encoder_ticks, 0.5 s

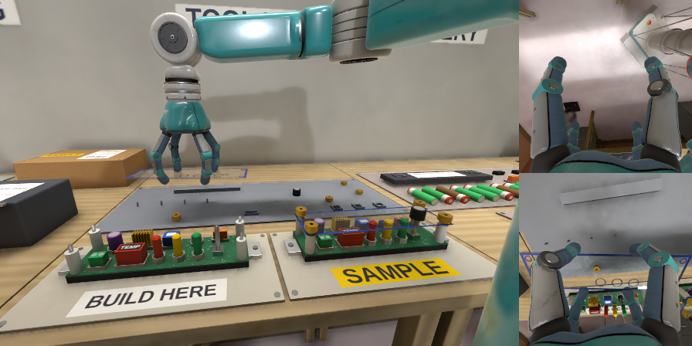R joints 83 58 -76 92 94 -85 -130, 511 -257 936, 1 0 -100, -100 0 -1, 87, tips 0 -52 124, 51 0 123, 0 49 123, -48 0 123. L joints 87 102 -51 118 -58 109 -46, 311 399 1147, 0 0 -100, 0 -100 0, 126, tips 0 73 123, 73 0 123, 0 -73 123, -73 0 123. Torso joints 417. Base. Head -46 17. Camera 142 -67 1055, 67 -69 -29, -72 -70 0
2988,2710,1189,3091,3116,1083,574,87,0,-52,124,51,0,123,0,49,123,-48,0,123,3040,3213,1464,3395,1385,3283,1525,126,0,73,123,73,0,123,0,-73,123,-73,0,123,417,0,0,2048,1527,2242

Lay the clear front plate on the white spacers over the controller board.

2992,2686,1196,3290,3094,1083,732,72,0,-48,124,40,0,123,0,39,123,-39,0,123,3035,3215,1463,3400,1382,3275,1524,126,0,73,123,73,0,123,0,-73,123,-73,0,123,420,0,0,2048,1528,2241
